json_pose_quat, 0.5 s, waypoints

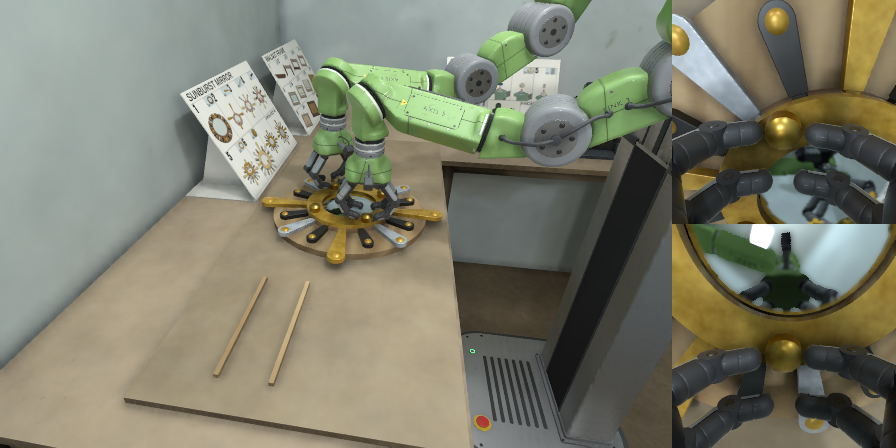R 593 -44 857, 4 -5 -100, 78 62 0, 27, tips 18 -22 131, 18 21 131, -18 15 129, -18 -15 129. L 490 94 857, 1 -7 -100, 100 8 0, 27, tips 18 21 131, 18 -22 132, -18 -15 129, -18 15 129. Base. Camera 420 865 1304, 15 -84 -52, -98 -17 0
{"right": {"position": [0.593, -0.044, 0.857], "rotation": [0.031, 0.434, 0.900, -0.015], "gripper": 0.027, "thumb": [0.018, -0.022, 0.131], "index": [0.018, 0.021, 0.131], "middle": [-0.018, 0.015, 0.129], "ring": [-0.018, -0.015, 0.129]}, "left": {"position": [0.490, 0.094, 0.857], "rotation": [0.027, 0.678, 0.734, -0.024], "gripper": 0.027, "thumb": [0.018, 0.021, 0.131], "index": [0.018, -0.022, 0.132], "middle": [-0.018, -0.015, 0.129], "ring": [-0.018, 0.015, 0.129]}, "base": [0.000, 0.000, 0.000]}

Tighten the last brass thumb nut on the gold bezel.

{"right": {"position": [0.601, -0.032, 0.856], "rotation": [0.034, 0.050, 0.998, -0.003], "gripper": 0.026, "thumb": [0.018, -0.021, 0.131], "index": [0.018, 0.020, 0.130], "middle": [-0.018, 0.019, 0.130], "ring": [-0.018, -0.019, 0.130]}, "left": {"position": [0.503, 0.101, 0.857], "rotation": [0.033, 0.335, 0.942, -0.012], "gripper": 0.026, "thumb": [0.018, 0.021, 0.130], "index": [0.018, -0.021, 0.131], "middle": [-0.018, -0.019, 0.130], "ring": [-0.018, 0.019, 0.130]}}
